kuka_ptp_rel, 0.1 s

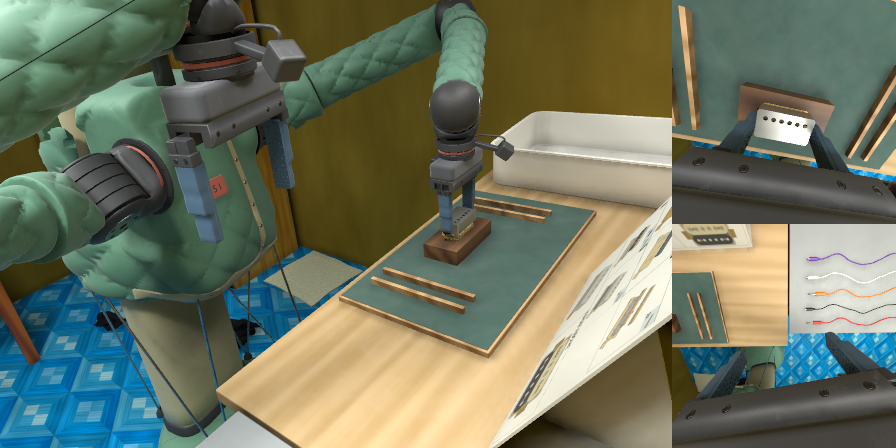R joints 130 70 -97 118 -63 110 -128, 560 -400 329, 0 0 -100, 0 -100 0, 110. L joints 112 41 -107 122 103 -80 65, 622 93 77, 0 0 -100, -22 -97 0, 71. Torso joints 468. Camera 866 -745 515, -47 76 -45, 88 46 -13

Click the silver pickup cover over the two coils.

R: PTP_REL {A1 -0.03, A2 0.02, A3 -0.01, A4 0.05, A5 -0.03, A6 -0.04, A7 0.01}
L: PTP_REL {A1 -0.14, A2 -0.01, A3 -0.25, A4 0.02, A5 -0.27, A6 0.24, A7 0.01}
L: GRIP(60.6)
